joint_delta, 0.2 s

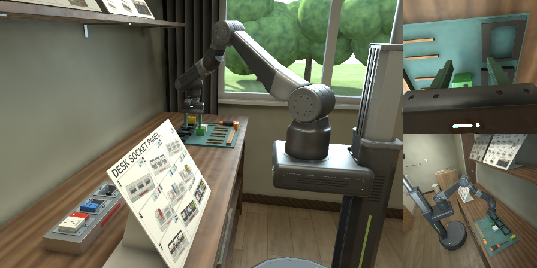R joints 33 66 56 0 58 56, 572 -415 84, 1 0 -100, 100 1 1, 62. Torso joints 520. Base. Camera 216 1038 541, 20 -93 -32, -98 -21 0

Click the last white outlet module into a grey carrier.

R550539412498547451500 B500500500
